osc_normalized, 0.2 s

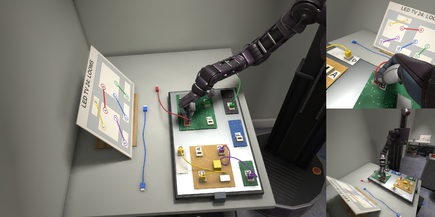R 408 -422 94, 33 26 -91, 59 -81 -2, 0, tips 13 33 105, 14 45 106, 5 38 53, -8 36 47, -18 35 43. Base. Camera 1019 -71 1040, -50 -38 -78, -55 83 -6

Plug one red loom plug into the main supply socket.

[0.002, -0.009, 0.010, 0.000, 0.000, 0.000, 1.00, 0.000, 0.000, 0.000, 0.000, 0.000, 0.000, 0.000, 0.000, 0.000, 0.000, 0.000, 0.000, 0.000, 0.000, 0.000, 0.000, 0.000, 0.000]
